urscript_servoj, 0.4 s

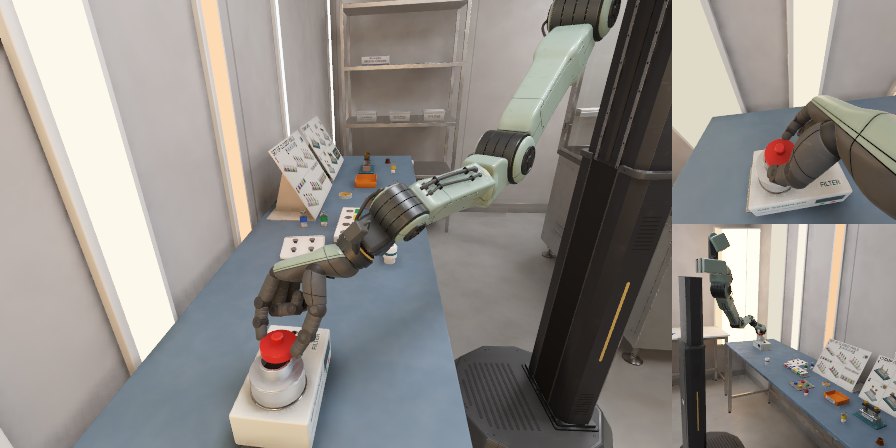R joints -47 43 50 -34 -54 98, 706 555 156, 28 54 -79, 88 -47 0, 32, tips 20 21 149, 20 90 150, 8 54 76, -14 52 67. Torso joints 758. Base. Camera 576 963 532, 8 -91 -41, -100 -7 -4
servoj([-0.8170, 0.7581, 0.8713, -0.5931, -0.9368, 1.7135])
rq_move(183)
set_thumb([0.020, 0.021, 0.149])
set_index([0.020, 0.090, 0.150])
set_middle([0.008, 0.054, 0.076])
set_ring([-0.014, 0.052, 0.067])
set_torso([0.758])
set_base([0.000, 0.000, 0.0000])

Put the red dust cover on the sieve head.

servoj([-0.8228, 0.8211, 0.6953, -0.6508, -0.8482, 1.8041])
rq_move(217)
set_thumb([0.019, 0.035, 0.147])
set_index([0.021, 0.077, 0.148])
set_base([0.000, 0.000, -0.0002])
